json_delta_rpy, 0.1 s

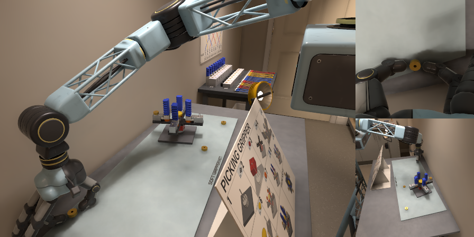R 657 274 12, 0 0 -100, 31 95 0, 34, tips 0 -30 157, 30 124 157, 0 27 160, -30 125 157. Camera 173 515 505, 44 -79 -43, -88 -47 -4

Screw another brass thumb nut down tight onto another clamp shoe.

{"arm": {"position": {"x": 0.2, "y": 0.1, "z": -0.3}, "grip": 0.16, "middle": {"middle_x": 0.0, "middle_y": -1.2, "middle_z": -0.4}}}
